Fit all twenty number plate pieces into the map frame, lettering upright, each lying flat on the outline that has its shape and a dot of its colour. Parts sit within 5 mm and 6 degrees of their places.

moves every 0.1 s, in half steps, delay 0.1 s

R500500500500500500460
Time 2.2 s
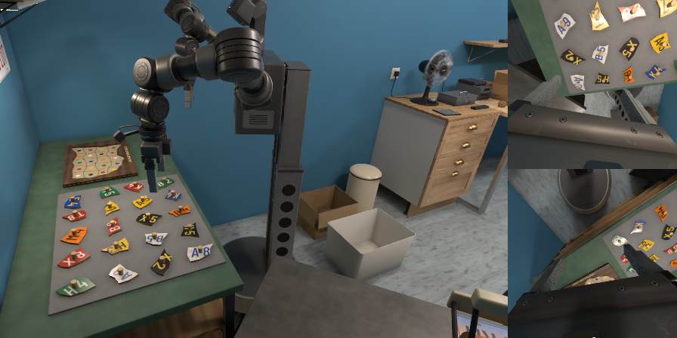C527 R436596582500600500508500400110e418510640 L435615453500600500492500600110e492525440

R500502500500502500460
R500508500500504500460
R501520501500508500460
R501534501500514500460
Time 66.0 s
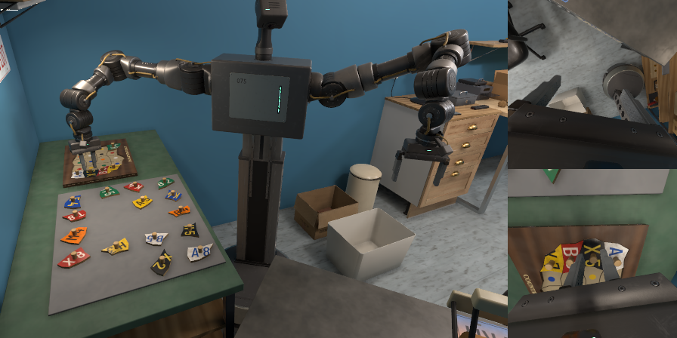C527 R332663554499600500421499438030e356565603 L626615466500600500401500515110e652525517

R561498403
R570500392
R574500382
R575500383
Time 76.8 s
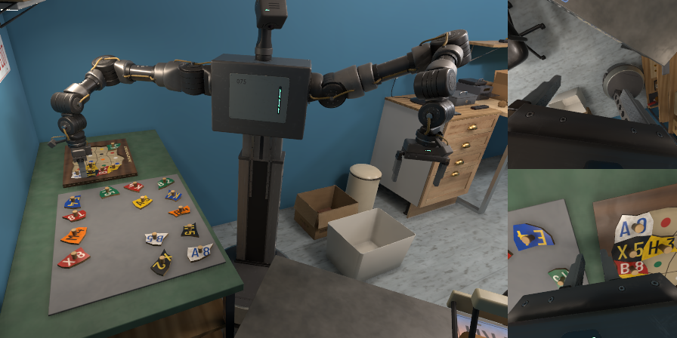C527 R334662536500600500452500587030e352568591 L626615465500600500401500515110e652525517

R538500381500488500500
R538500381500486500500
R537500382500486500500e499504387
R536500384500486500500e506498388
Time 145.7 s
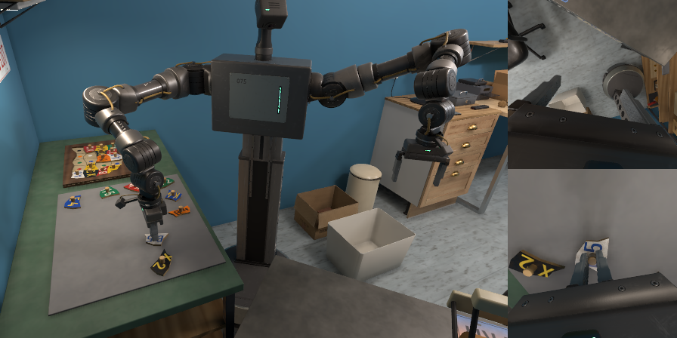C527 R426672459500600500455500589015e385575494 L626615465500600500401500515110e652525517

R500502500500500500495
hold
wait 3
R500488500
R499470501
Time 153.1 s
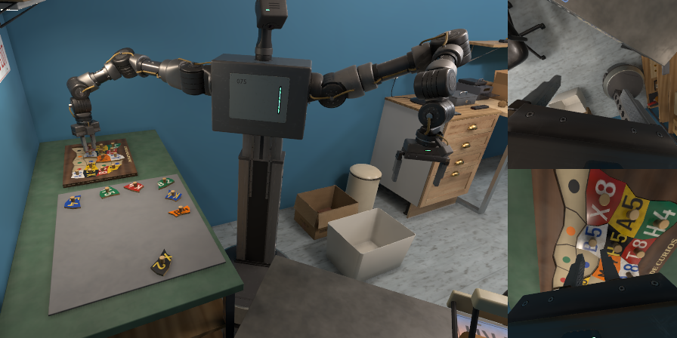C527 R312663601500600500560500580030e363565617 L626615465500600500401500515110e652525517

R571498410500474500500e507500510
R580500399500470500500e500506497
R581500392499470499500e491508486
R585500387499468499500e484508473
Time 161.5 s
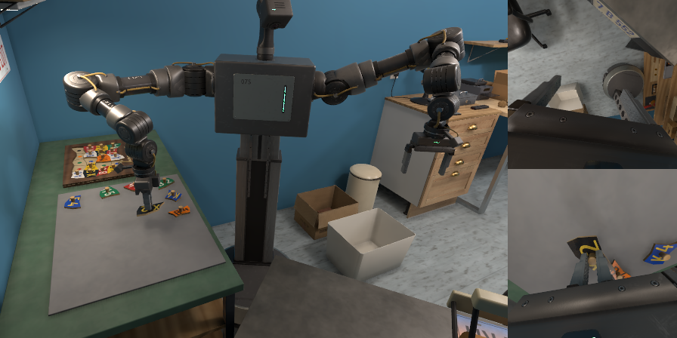C527 R421659477500600500482500598015e372568496 L644615488500600500400500497110e661525548

R500500500 B500500577
B500500577
L500500503 B500500574
B501500569
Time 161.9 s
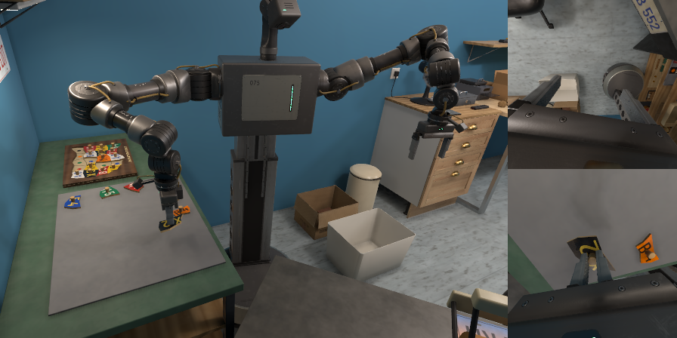C527 R441659461500600500463500593015e387568474 L659615516500600500402500478110e664525574

B501500561
B500500552
L497500497 B500500540
L497498497 B500500526
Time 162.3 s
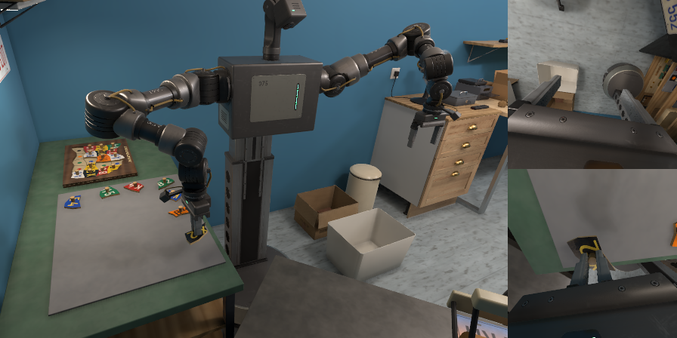C527 R463659450500600500447500585015e408568453 L667615544500600500408500460110e661525602

R497500500 B500500512
L499498496 B496500503
R497500500 B488500500
R497500503 B478500499
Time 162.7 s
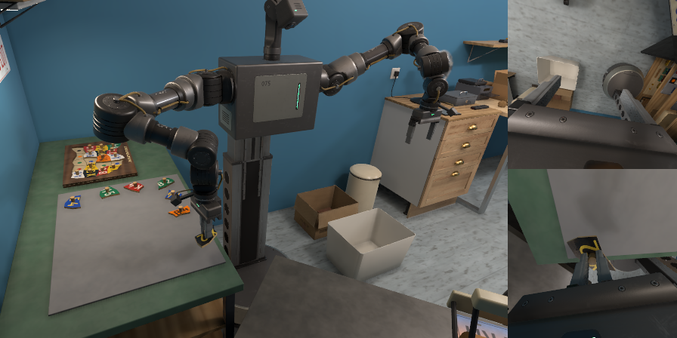C527 R469659449500600500443500582015e413568449 L668615552500600500410500456110e659525611

R496496507 B468500498
B459500497
B450500498
B443500498
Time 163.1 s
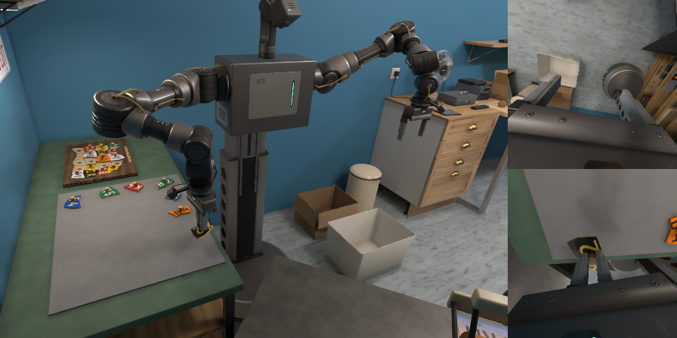C527 R464659460500600500443500582015e408568459 L662615563500600500410500456110e654525620

B437500499
B433500499
B431500500
B429500500
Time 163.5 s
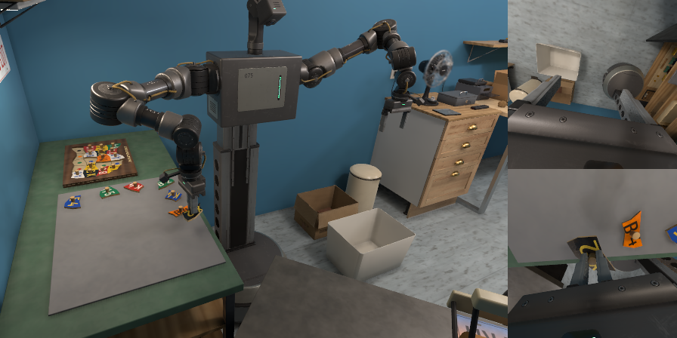C527 R452659483500600500443500582015e396568483 L651615586500600500410500456110e643525643

B428500500
L500500500 B432500499
B435500499
B440500500
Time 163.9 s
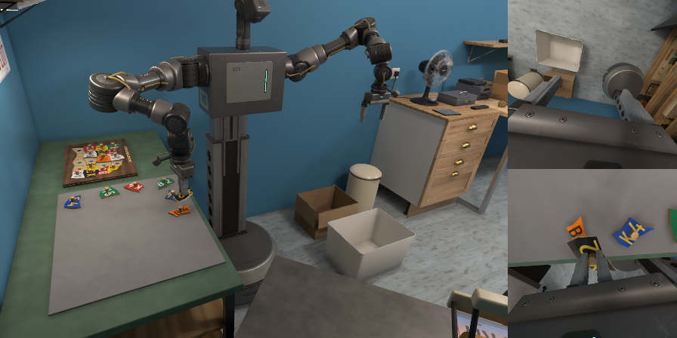C527 R439659510500600500443500582015e383568509 L638615612500600500410500456110e630525670

B447500500
B453500500
B463500500
B472500500
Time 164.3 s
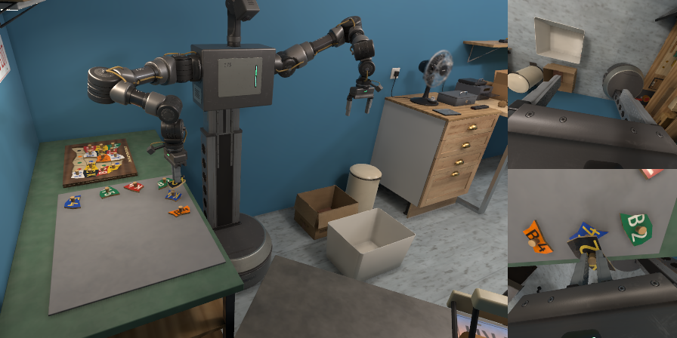C527 R429659531500600499443501582015e373568530 L628615633500600500410500456110e620525690

B483500500
B493500499
B499500491
B500500476
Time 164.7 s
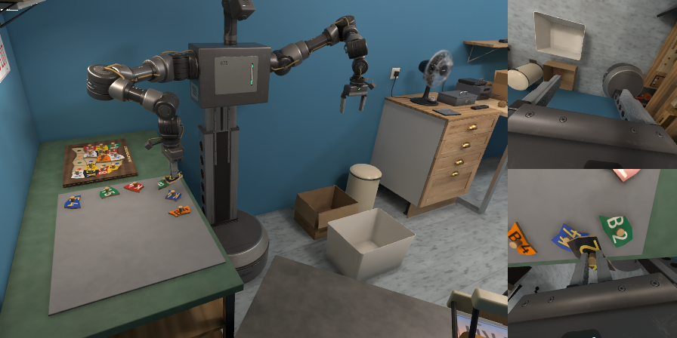C527 R425659539500600499443501582015e369568538 L624615640500600500410500456110e616525697

L500500497 B500500466
R496500501500502500500 B500500471
B500500485
R501500501500500500500
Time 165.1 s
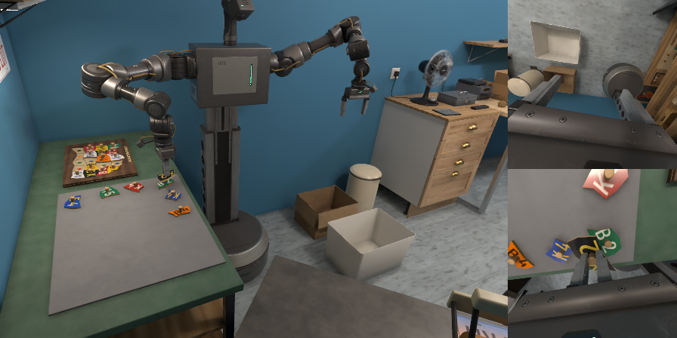C527 R414659542500600500451500587015e358568547 L621615626500600500407500464110e618525684

hold
hold
hold
hold
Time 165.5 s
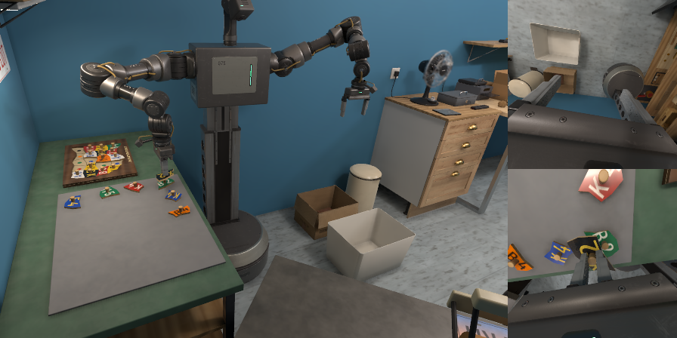C527 R415659542500600500451500587015e359568546 L622616627500600500407500464110e618525684

hold
hold
hold
R496498501500502500500
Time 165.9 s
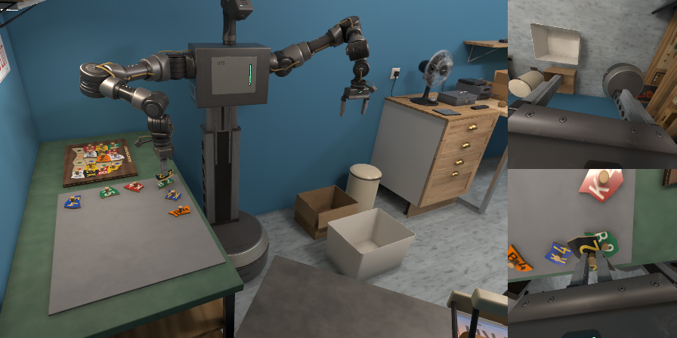C527 R414659542500600500451500587015e359568546 L621615626500600500407500464110e618525684

R487500502500504500500
R470500502500510500500
R453500502500514500500
R431498505500522500500
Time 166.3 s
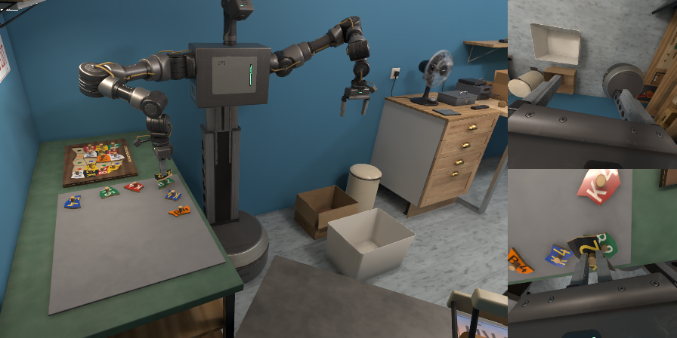C527 R412659542500600500454500589015e356568548 L622615627500600500407500464110e618525685

R411498508500530500500
R391498514500536500500
R380500520500540500500
R372500525499544501500
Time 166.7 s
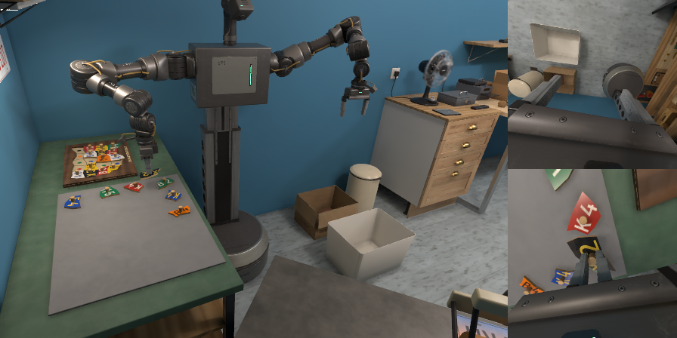C527 R395659544500600500472500596015e342568562 L622615627500600500407500464110e618525685

R370500530499546501500
R372500537500544500500
R373500541501544501500
R377500548501544501500
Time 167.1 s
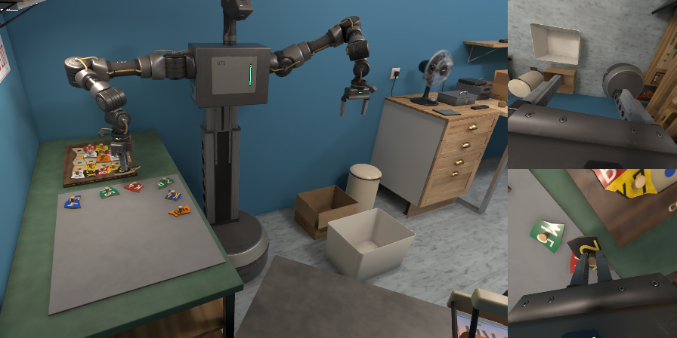C527 R369659550501600500502500600015e326569587 L622615627500600500407500464110e618525685

R380502554500544500500e469480612 Le500500500
R379500561499546501500e479466611
R383498565499544501500e486466603
R386498571499546501500e491478603
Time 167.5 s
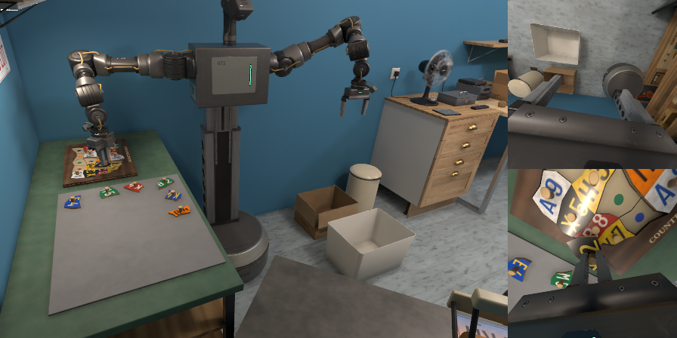C527 R341659563500600500537500593015e318564615 L622615627500600500407500464110e618525684

R392500576500546500500e495486602
R395500582500544500500e502492595
R399500586500544500500e507492588
R402500594501544501500e509492588
